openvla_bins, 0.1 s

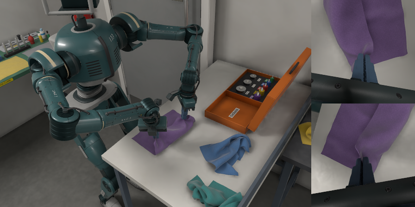R 1 136 1137, 12 57 81, 99 -1 -15, 3. L 131 58 1231, -4 79 61, -22 -60 77, 2. Base. Camera 879, -9 -78 -62

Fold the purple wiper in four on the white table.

123 128 131 123 127 127 12 125 126 131 127 133 139 5 128 128 128
